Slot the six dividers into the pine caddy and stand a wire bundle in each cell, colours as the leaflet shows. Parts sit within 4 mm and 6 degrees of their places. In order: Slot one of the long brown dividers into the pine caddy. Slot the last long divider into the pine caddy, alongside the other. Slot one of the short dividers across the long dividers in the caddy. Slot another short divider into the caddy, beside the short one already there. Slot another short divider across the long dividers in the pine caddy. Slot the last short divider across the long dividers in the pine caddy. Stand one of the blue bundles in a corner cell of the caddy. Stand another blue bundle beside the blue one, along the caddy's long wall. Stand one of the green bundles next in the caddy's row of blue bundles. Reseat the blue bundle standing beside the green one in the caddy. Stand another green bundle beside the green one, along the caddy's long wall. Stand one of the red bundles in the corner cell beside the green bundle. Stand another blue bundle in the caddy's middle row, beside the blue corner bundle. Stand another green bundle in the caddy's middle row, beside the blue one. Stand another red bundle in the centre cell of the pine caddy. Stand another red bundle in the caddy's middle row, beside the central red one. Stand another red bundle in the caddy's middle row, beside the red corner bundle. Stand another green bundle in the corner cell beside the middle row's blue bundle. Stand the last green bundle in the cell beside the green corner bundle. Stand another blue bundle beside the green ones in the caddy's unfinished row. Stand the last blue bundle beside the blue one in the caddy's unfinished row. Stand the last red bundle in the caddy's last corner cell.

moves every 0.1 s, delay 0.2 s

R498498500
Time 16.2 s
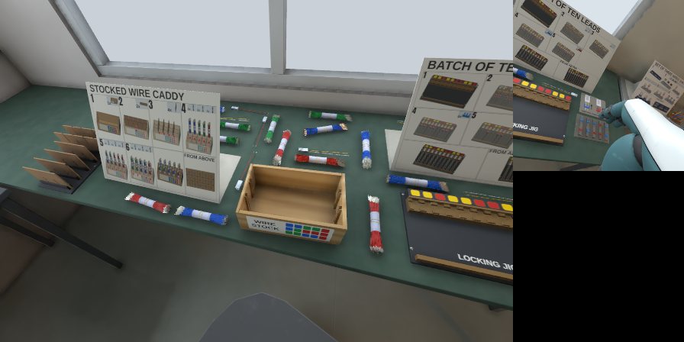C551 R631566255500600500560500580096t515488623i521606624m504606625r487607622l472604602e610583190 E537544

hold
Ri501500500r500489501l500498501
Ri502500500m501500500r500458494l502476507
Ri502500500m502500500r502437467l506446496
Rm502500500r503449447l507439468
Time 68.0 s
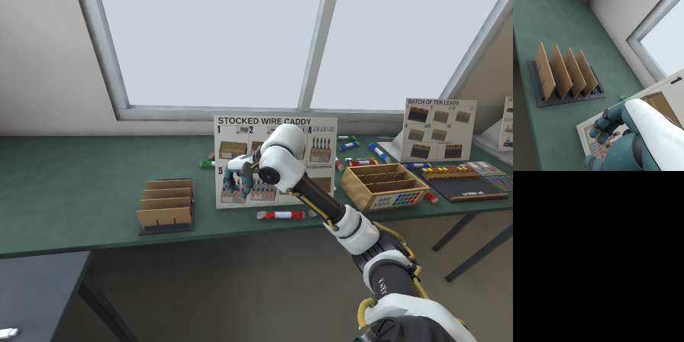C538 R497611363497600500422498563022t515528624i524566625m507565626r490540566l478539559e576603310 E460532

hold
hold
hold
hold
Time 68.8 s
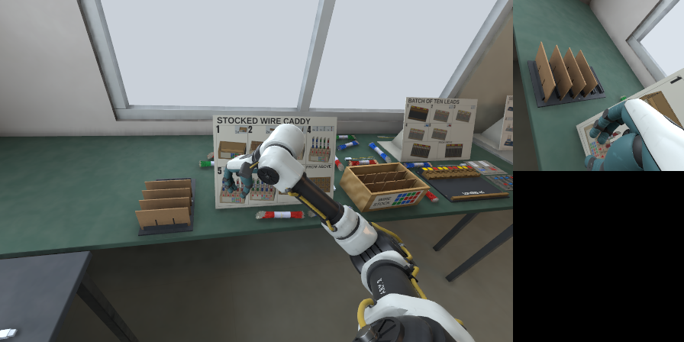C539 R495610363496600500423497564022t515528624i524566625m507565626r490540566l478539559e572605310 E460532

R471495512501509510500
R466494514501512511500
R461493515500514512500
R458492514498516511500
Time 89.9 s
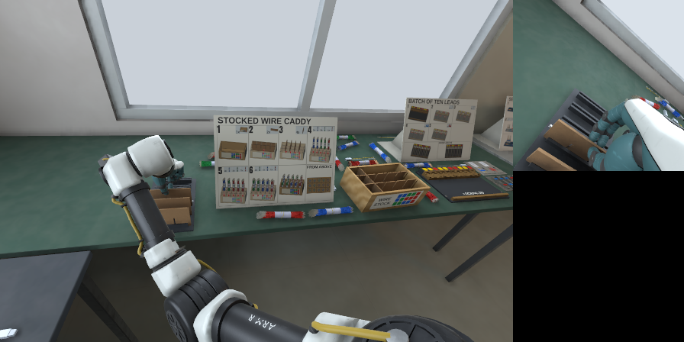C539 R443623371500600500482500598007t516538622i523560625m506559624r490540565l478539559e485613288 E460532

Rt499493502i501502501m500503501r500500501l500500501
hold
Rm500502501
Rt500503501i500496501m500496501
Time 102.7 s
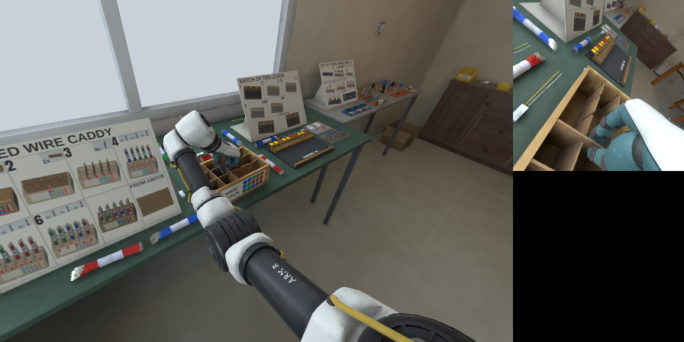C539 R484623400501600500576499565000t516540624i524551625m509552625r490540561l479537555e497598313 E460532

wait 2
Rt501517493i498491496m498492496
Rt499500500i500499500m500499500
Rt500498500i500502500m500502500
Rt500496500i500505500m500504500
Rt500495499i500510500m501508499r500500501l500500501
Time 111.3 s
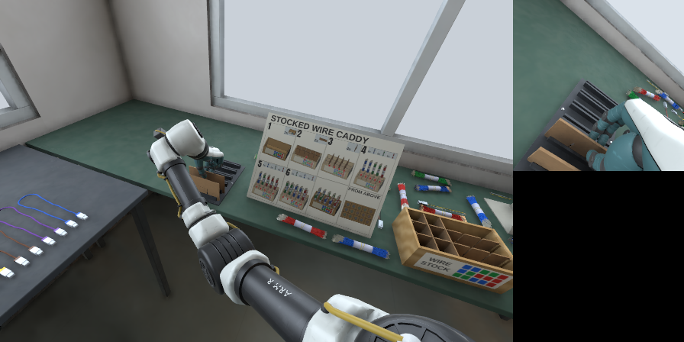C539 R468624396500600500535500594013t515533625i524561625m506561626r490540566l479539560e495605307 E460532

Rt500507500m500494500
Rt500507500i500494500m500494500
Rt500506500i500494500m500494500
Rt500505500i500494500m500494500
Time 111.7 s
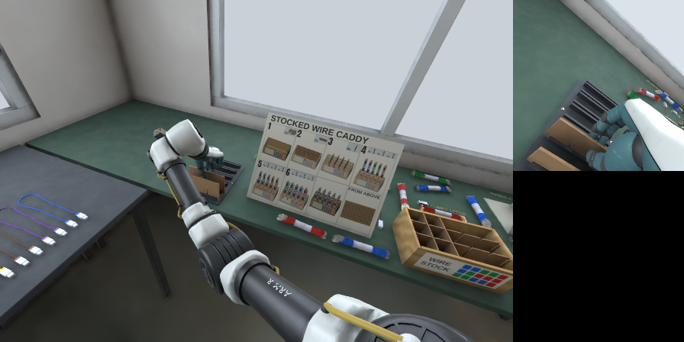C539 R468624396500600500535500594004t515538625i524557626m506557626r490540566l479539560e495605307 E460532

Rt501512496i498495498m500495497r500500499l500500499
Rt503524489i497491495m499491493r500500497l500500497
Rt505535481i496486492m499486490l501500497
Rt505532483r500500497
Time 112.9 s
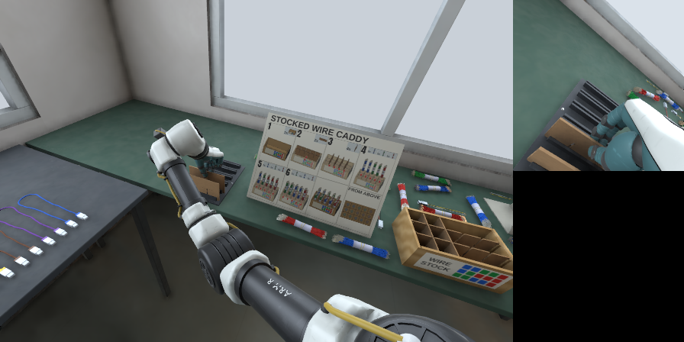C539 R468624396500600500535500594000t516542624i524553625m506554625r490540561l480538554e495605307 E460532

hold
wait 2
R500489499
R500478499
R500465498
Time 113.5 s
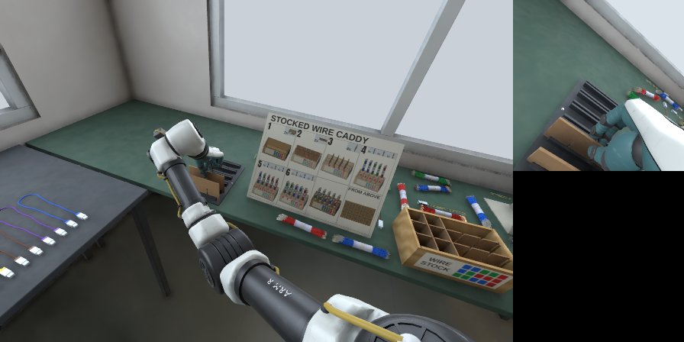C539 R468623396500600500535500594000t516542624i524553625m506554625r490540561l480538554e495604307 E460532

R500457498
R500449499
R500446499500501500500
R501446498500507499500
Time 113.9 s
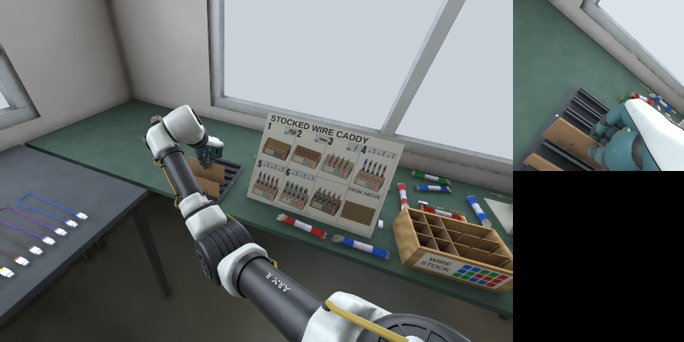C539 R468609396500600500535500594000t516542624i524553625m506554625r490540561l480538554e492597310 E460532

R502447497499512498500
R502452496500513499500
R502458496501511499500
R502467496501509499500
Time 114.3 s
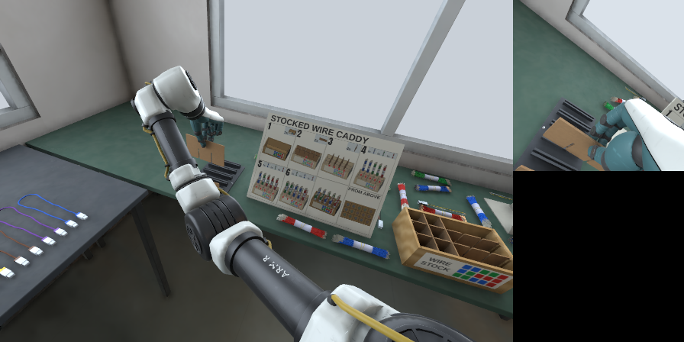C539 R469586396501600500547500588000t516542624i524553625m506554625r490540561l480538554e487582315 E460532

R502474497501507500500
R502485497
R501493498500501500500
hold
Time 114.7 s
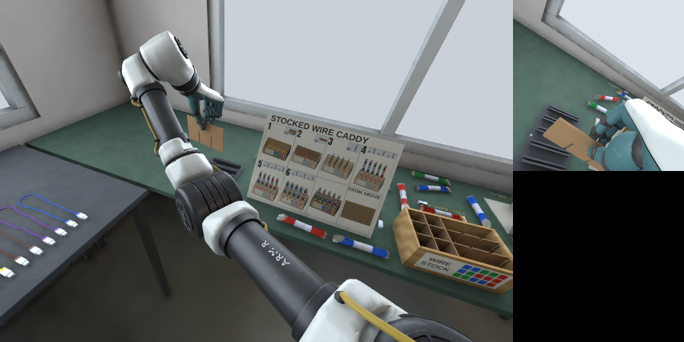C539 R469576395501600501555499583000t516542624i524553625m506554625r490540561l480538554e485573316 E460532

hold
hold
B498502497
B493506486
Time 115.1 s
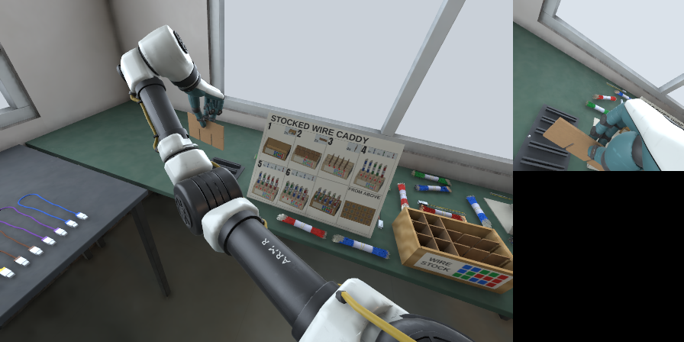C539 R469576395502600500556499583000t516542624i524553625m506554625r490540561l480538554e485573316 E460532

B485513472
B478520458
B472525446
B467530436
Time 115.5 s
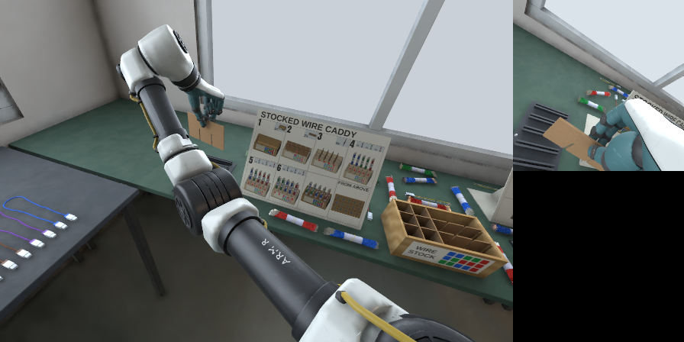C539 R470576394502600500556499583000t516542624i524553625m506554625r490540561l480538554e485573314 E460532

B464533431
B463534428
B463535428
B465533432
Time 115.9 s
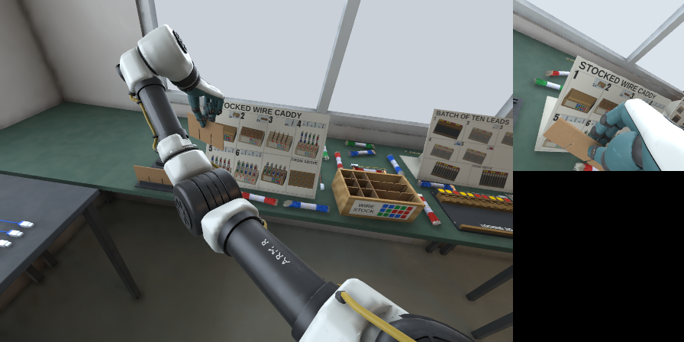C539 R469576395502600500556499583000t516542624i524553625m506554625r490540561l480538554e485573315 E460532

B468529438
B473525447
B479519460
B486512473
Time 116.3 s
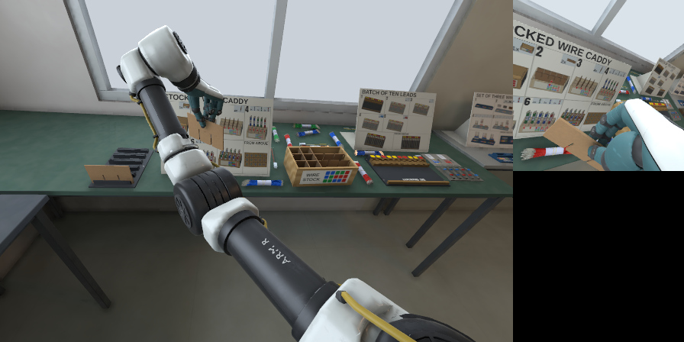C538 R469576396502600501556499583000t516542624i524553625m506554625r490540561l480538554e483573318 E460532

B494505488
B502500493
B510496489
B517493479
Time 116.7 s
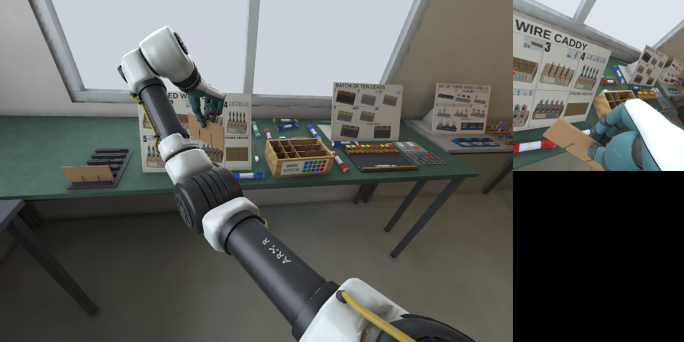C538 R469576396502600501556499583000t516542624i524553625m506554625r490540561l480538554e485573317 E460532

B523491470
B529488462
B535486454
B539484448
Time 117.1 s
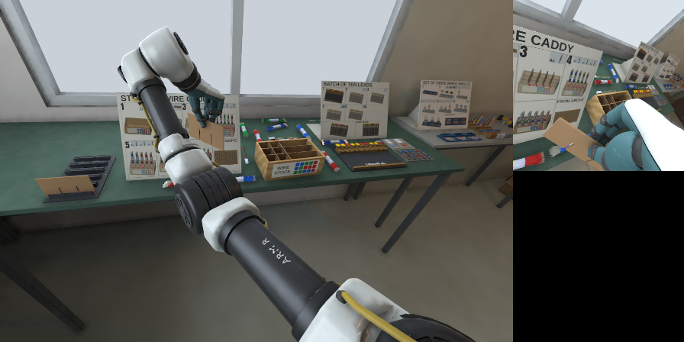C538 R469576396502600501556499583000t516542624i524553625m506554625r490540561l480538554e485573317 E460532

B541483445
B543481443
B543481442
B542482443
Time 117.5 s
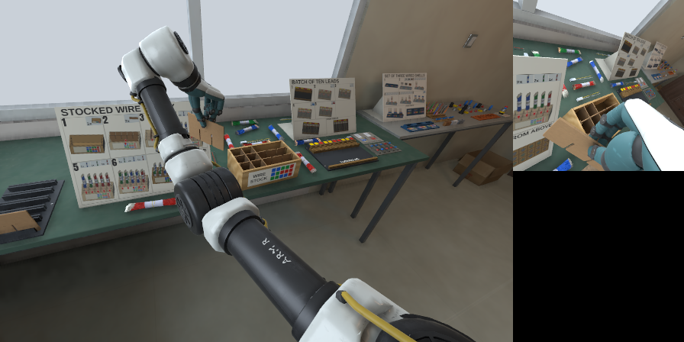C539 R470576395502600500556499583000t516542624i524553625m506554625r490540561l480538554e486573316 E460532

B541483445
B537484451
B533486456
B528489463
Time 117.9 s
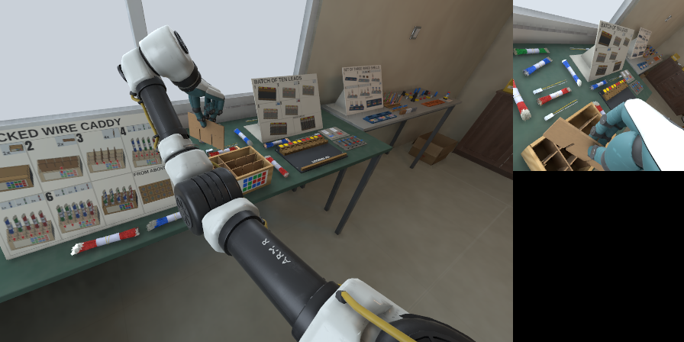C539 R470576395502600500556499583000t516542624i524553625m506554625r490540561l480538554e485573313 E460532

B522491471
B515494480
R500497497 B507497490
hold
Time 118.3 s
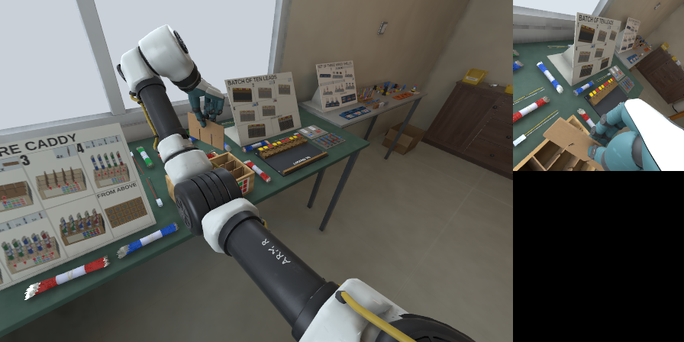C539 R470576394502600500556499583000t516542624i524553625m506554625r490540561l480538554e485573315 E460532

hold
hold
hold
hold
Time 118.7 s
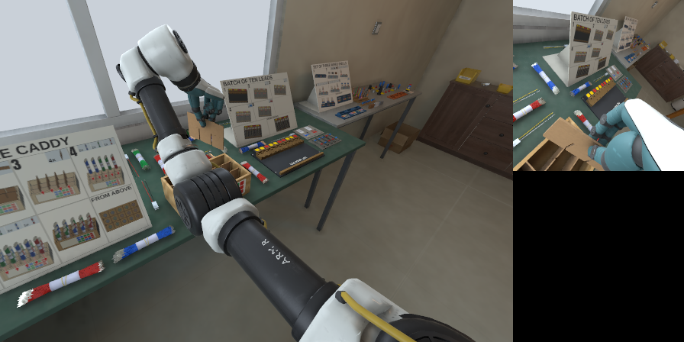C538 R469576395502600501556499583000t516542624i524553625m506554625r490540561l480538554e485573316 E460532

hold
hold
hold
hold
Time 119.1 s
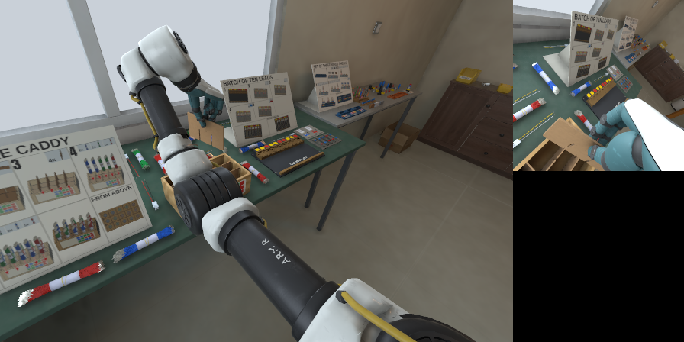C539 R469576395502600500556499583000t516542624i524553625m506554625r490540561l480538554e485573316 E460532

hold
R502507498501502500500
R504517498502505499500
R506529498502508499500
R507534498502511499500
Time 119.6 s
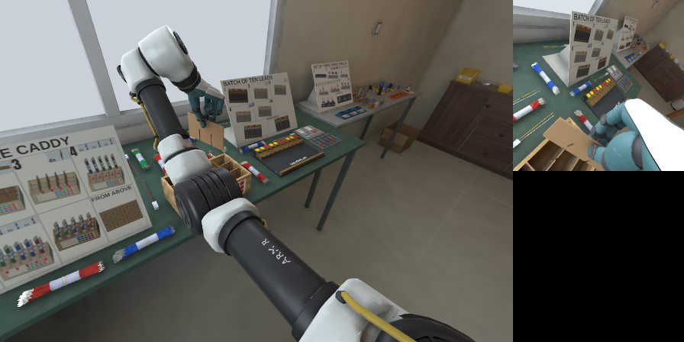C539 R470578395502600501557498582000t516542624i524553625m506554625r490540561l480538554e486576315 E460532

R508537496502511499500
R509534494502510498500
R507528494502509499500
R505519495501507499500
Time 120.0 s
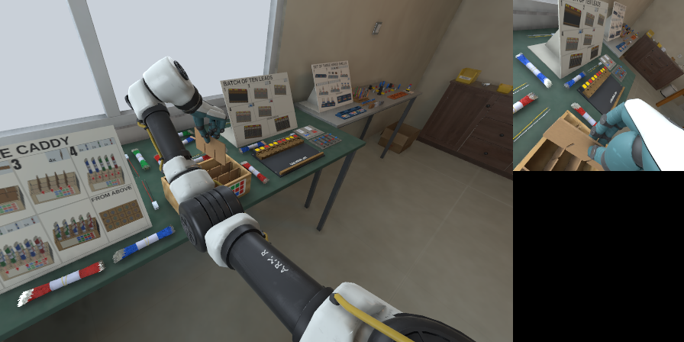C539 R473592394504600503568495573000t516542624i524553625m506554625r490540561l480538554e487587313 E460532

R503510496
hold
R500499498
hold
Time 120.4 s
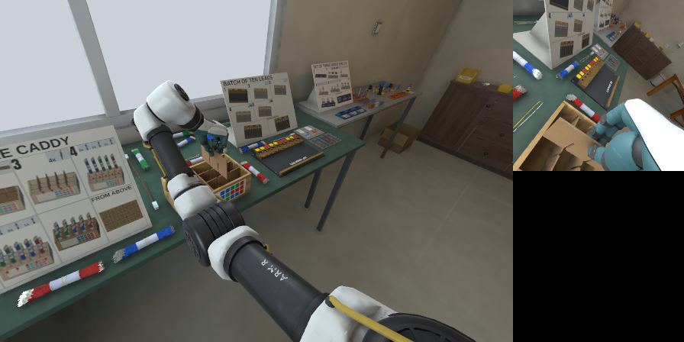C539 R475600393505600504573493567000t516542624i524553625m506554625r490540561l480538554e488590312 E460532

R500498498501500500500
hold
hold
R500498499
R500499499499500501500
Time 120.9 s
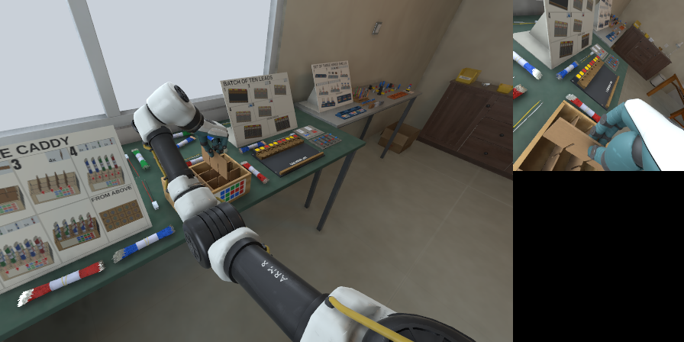C539 R475600393505600505574493567000t516542624i524553625m506554625r490540561l480538554e488591311 E460532

R500501499498501501500
R501502499497502502500
R501503499497502502500
R501502499
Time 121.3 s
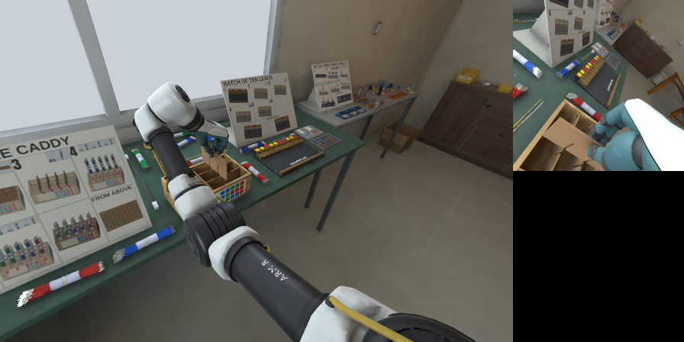C539 R475601393503600502575496566000t516542624i524553625m506554625r490540561l480538554e489590312 E460532

R500502499
R500502499
R500503498
R500503498
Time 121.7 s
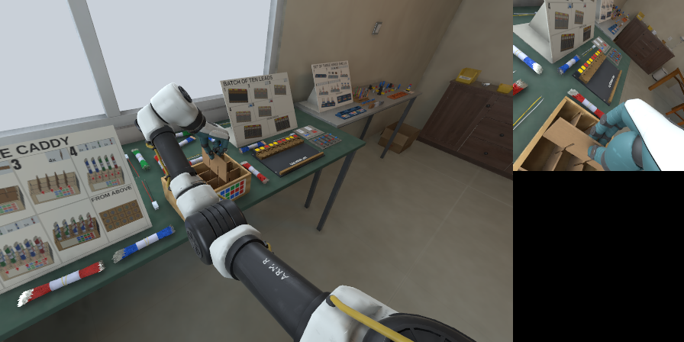C539 R475603394503600501575498566000t516542624i524553625m506554625r490540561l480538554e489590312 E460532

R499503498
R499502499
R500503499
hold
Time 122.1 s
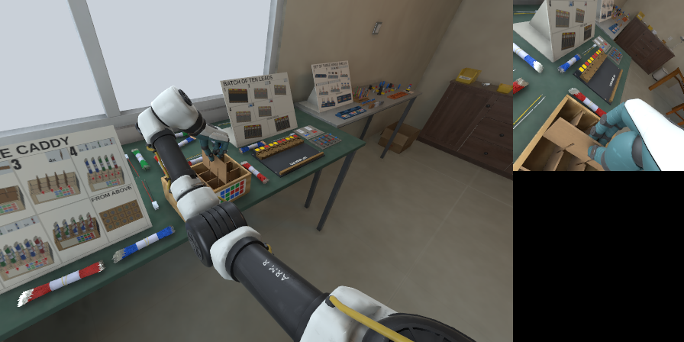C539 R475605393503600501575498566000t516542624i524553625m506554625r490540561l480538554e489591312 E460532

R500500498
hold
R500498498
hold
R500499499
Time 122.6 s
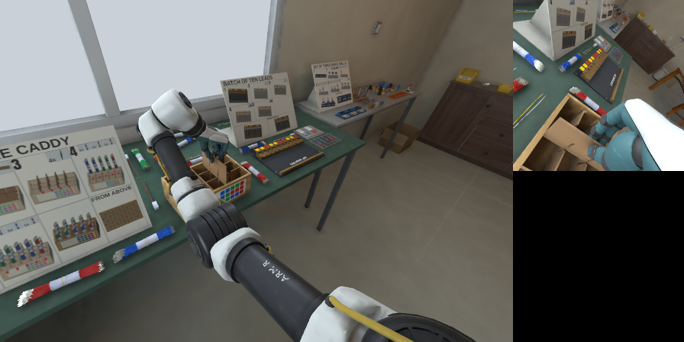C539 R475606393503600501575498566000t516542624i524553625m506554625r490540561l480538554e489592312 E460532

R500505499
R500513498
R500522498
R500527498
R500526498500500501500
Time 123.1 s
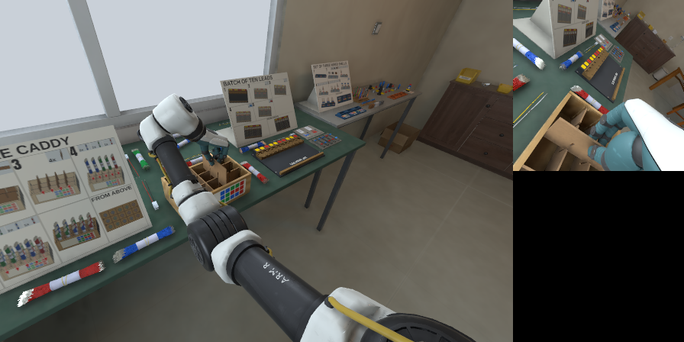C539 R475611393503600501575498566000t516542624i524553625m506554625r490540561l480538554e490594311 E460532

R500523498
R501516499
R501511498
R500505499
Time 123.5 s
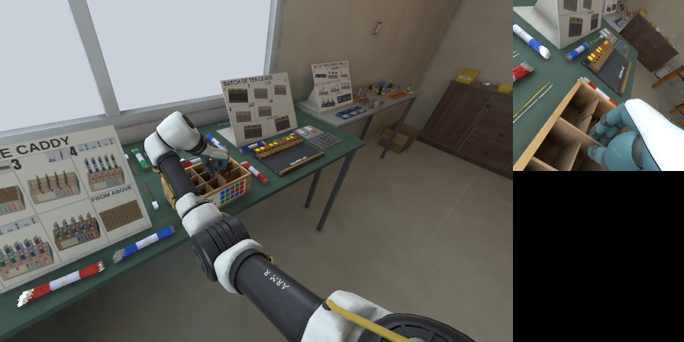C539 R475622393502600500575498566000t516542624i524553625m506554625r490540561l480538554e492599309 E460532

R500501499
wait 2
Rt501517493i498493497m499492496
Rt500501500i500499500m500499500
Rt500498500i500502500m500502500
Rt500496500i500504500m500504500
Rt500493499i500507500m500506499r500500501l500500501
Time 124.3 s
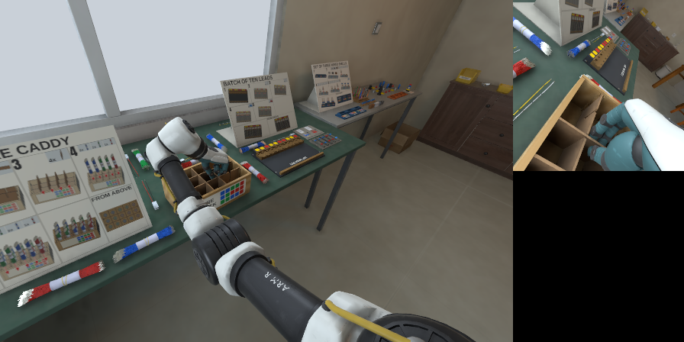C539 R475623393502600501575498566000t516540625i525554625m506555626r490540561l480538554e492600309 E460532

Rt499493499i500506500r500500502l500500503
Rt499496500i499502500m500502500r500501504
Rt500499500
Rr500500502l500500501
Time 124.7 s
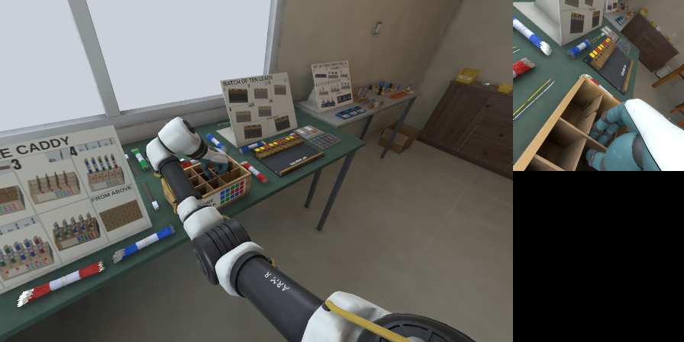C539 R475623393502600501575498566013t515533624i524561625m506561625r491540563l479538557e492600309 E460532

Rt500501500r500500502l500500501
Rl500500501
hold
Rl500501501
R500496498t500495500i500506500m500505500
R500487498l500501501
R499477499
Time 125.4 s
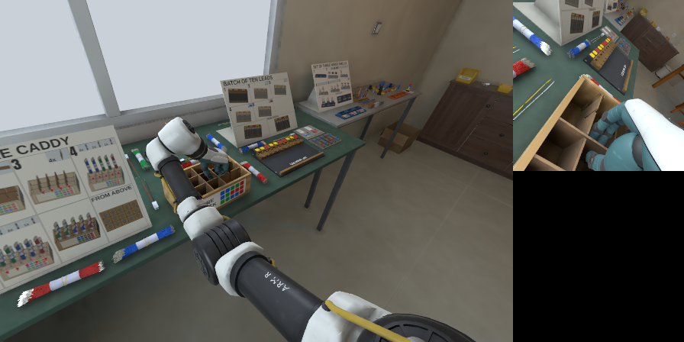C539 R475623393502600501575498566013t515533624i524561625m506561625r491540566l479539559e492600309 E460532

R497470499500498500500t500498500i500501500
R493467499499494500500
R484470498498488500500
R476474498498484500500
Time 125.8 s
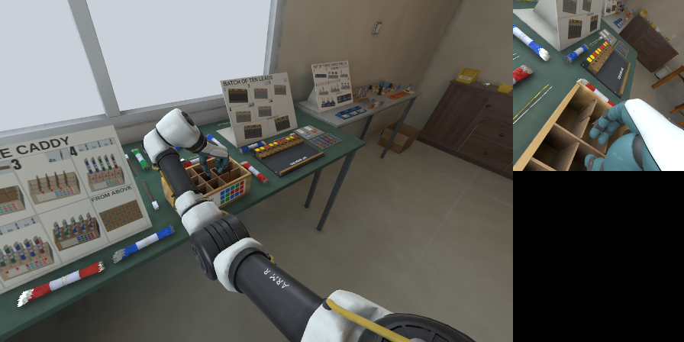C539 R474613393502600500573499569021t515529624i524565625m506565625r491540566l479539559e490595310 E460532

R471478497499481501500
R470478496500481501500
R472480495500482501500
R477483496501485501500
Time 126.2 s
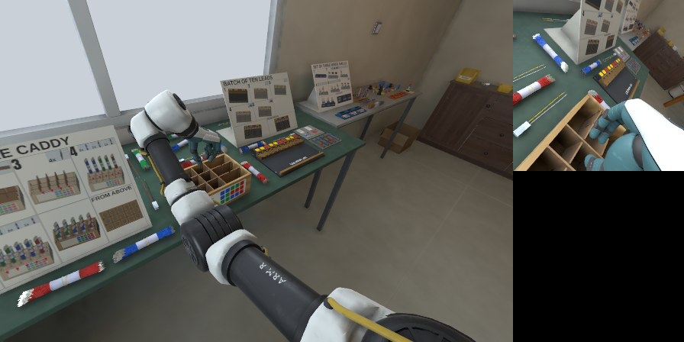C539 R463604393501600498553501585021t515529624i524565625m506565625r491540566l479539559e485590310 E460532

R481486497501488501500
R486489497501491500500
R492493497500495500500
hold
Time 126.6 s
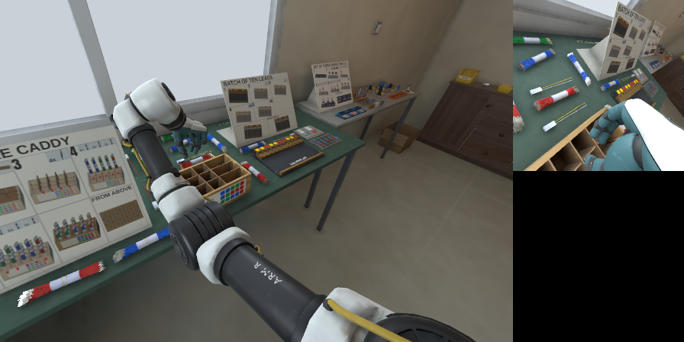C539 R455599392501600499539500592021t515529624i524565625m506565625r491540566l479539559e483587309 E460532

hold
hold
hold
B499500501
B494501508
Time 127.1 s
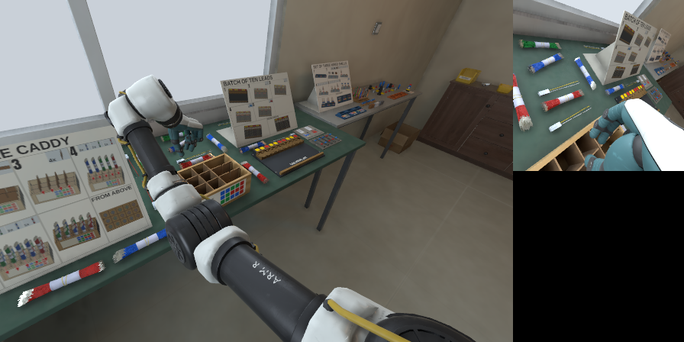C539 R454598392501600499536501593021t515529624i524565625m506565625r491540566l479539559e482586308 E460532

B485504520
B473506535
B463508548
R501496495501499500500 B454510559
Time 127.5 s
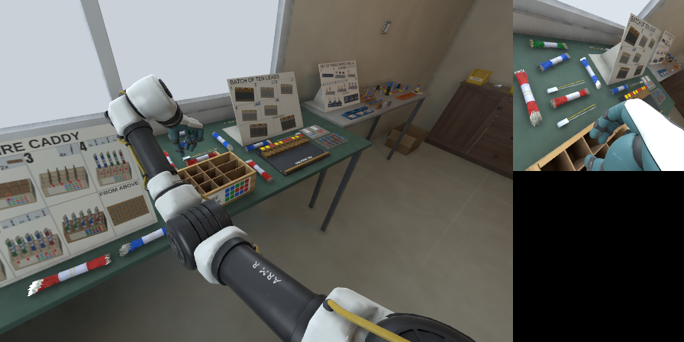C539 R454599391501600499536501593021t515529624i524565625m506565625r491540566l479539559e483587306 E460532

B448511566
B445510570
B444510573
B444510573
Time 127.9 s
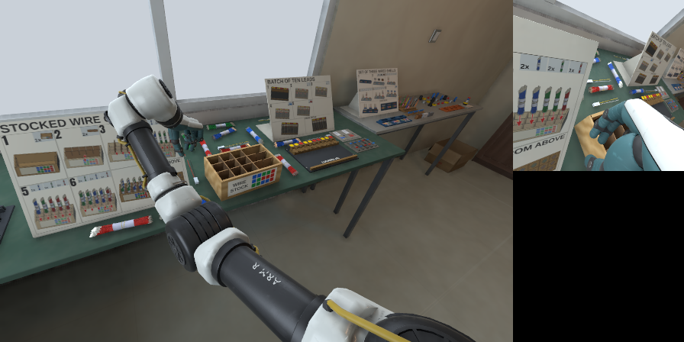C538 R454598392501600499535500594021t515529624i524565625m506565625r491540566l479539559e484587312 E460532

B447510568
B454509559
R500499500 B463508549
B473506536
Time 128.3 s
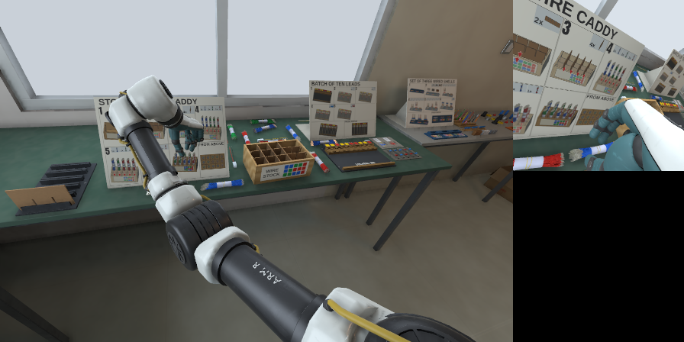C538 R454598392501600500535500594021t515529624i524565625m506565625r491540566l479539559e482587310 E460532

B483504522
B495501510
B505495510
B513488522
